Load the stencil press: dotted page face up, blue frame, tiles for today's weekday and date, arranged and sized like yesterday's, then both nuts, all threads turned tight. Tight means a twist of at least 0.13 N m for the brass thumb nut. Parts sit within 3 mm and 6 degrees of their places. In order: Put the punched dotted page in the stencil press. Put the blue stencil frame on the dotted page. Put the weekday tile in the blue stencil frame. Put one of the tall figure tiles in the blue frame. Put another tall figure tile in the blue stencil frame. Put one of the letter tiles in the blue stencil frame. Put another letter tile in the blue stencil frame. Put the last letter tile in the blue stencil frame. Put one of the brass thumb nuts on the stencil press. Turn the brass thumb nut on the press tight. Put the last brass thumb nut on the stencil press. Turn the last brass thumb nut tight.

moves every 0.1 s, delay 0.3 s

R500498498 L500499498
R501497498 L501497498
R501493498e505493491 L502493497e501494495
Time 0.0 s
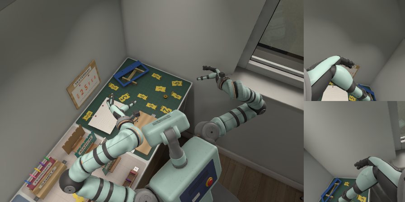C557 R564715432414534537545518588080t513490603i518589604m503590605e639751405 L473693380530529591595501469081t513510603i518411604m503411605e427719305

R502488497e510486482 L502488497e502488489
R503484495501500501500e511481481 L502484495501500501500e503484487
R502481496e511476483 L502481496e503481488
R501478498e511470483 L501478498e504478487
R500476499e510467484 L500477499e505477488
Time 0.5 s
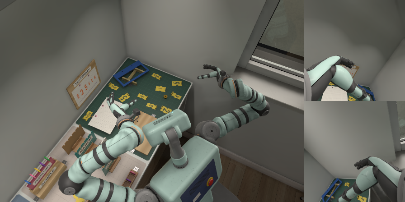C557 R565712432414534537545518588080t513490603i518589604m503590605e641748401 L473690379530528591595501469081t513510603i518411604m503411605e428716302

R500474499e508466487 L500474498e506476489
R500474498e507467489 L500475498e506477490
R500479498e507472490 L500479499e504480491
R500483499e507476492 L500482499e503483493
R501481499e506475493 L500481499e503482493
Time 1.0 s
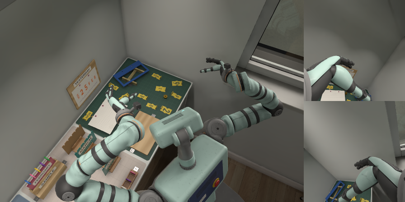C557 R565699431413534537544518588080t513490603i518589604m503590605e647731392 L474676378530528591595502469081t513510603i518411604m503411605e431702295

R501480499e506473494 L500481499e504481493
R500479498e506472494 L500480498e504481492
R500481498e506473494 L500482498e504482493
R500481499e505473494 L500481498e504481494
R500480499e505472495 L500480499e504481494
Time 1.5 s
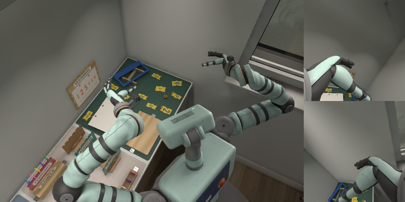C557 R565688431413534537544518588080t513490603i518589604m503590605e651716387 L474666379530528591595502469081t513510603i518411604m503411605e434691291

R500480499e505472495 L500480499e504481494
R500480499e504472495 L500481499e504481494
R500480498e504473496 L499481499e504482494
R500481498e504474497 L499481499e504481494
R500479499e503472497 L500480499e504480495
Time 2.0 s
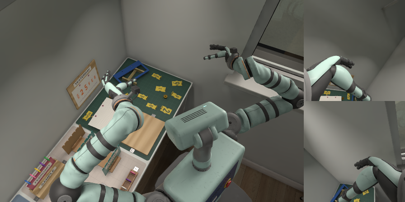C557 R565678431413534537544518588080t513490603i518589604m503590605e653701383 L474655379529528591595502469081t513510603i518411604m503411605e436680287

R500479499e503471496 L500479499e504480495
R500479499e503472496 L499479499e504480495
R500480499e503473497 L499480498e504481495
R499480499e502473498 L500480499e504481496
R499479499e502473498 L500479499e504480497
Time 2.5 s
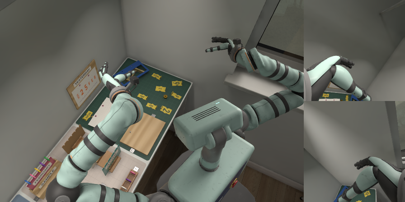C557 R565668431413534537544518588080t513490603i518589604m503590605e656685381 L474646379529528591595502469081t513510603i518411604m503411605e439668284

R500478499e502473497 L499480499e504480496
R500479499e502474497 L499480499e503480496
R500480499e502474498 L500480499e503480497
R500478499e501472497 L500478499e504479497
R500478499e501472497 L499478499e504479497
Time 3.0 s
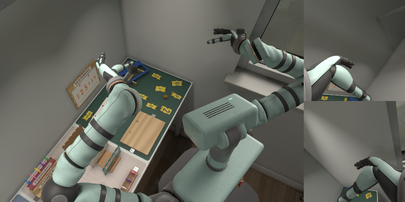C557 R565656431413534537544518588080t513490603i518589604m503590605e657670379 L474634379529528591595502469081t513510603i518411604m503411605e441657281

R500479499e501473497 L499480499500500499500e503479497
R499479499e501471495 L499480499e503479497
R499481499e501472494 L499481499e502480497
R500484499e502474494 L500484498e501481497
R500488498500500499500e501480494 L500488498e501486498
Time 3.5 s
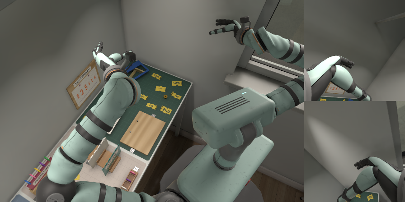C557 R564646432413534537544518588080t513490603i518589604m503590605e658655378 L473624380530528591595501469081t513510603i518411604m503411605e443645280

R500492499e500487494 L500493499e501492499
Re499494495
R500497499 L499497499
hold
hold
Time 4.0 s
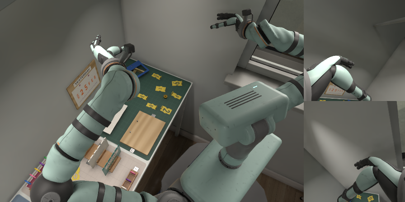C557 R564639432414535537545517588080t513490603i518589604m503590605e658643374 L473617380530528591595501469081t513510603i518411604m503411605e444637278

hold
hold
R498500498499499500500
R491507497497495499500
R481515495494489498500e496499511
R472523493490483498500e493498516
